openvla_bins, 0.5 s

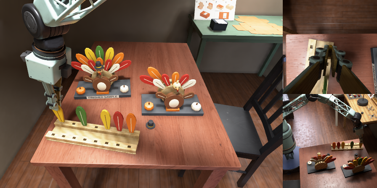R -345 40 675, -27 70 66, 16 -64 75, 6. Base. Camera 616, 2 -76 -65

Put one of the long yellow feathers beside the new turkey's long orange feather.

163 74 87 128 129 121 0 128 128 128
